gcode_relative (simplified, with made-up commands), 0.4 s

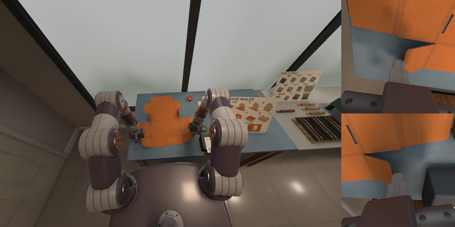R 397 -214 53, -20 13 -97, 5 -99 -15, 0. L 380 183 52, -19 -7 -98, 5 -100 6, 0. Base. Camera 16 -7 859, 60 -6 -80, -9 -100 0

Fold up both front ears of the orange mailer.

T1 G91 G1 X-0.5 Y37.5 Z23.9 A-3.1 B-1.1 C-0.1 S0.1
T2 G91 G1 X1.7 Y-36.6 Z25.0 A1.3 B-0.7 C0.1 S0.0
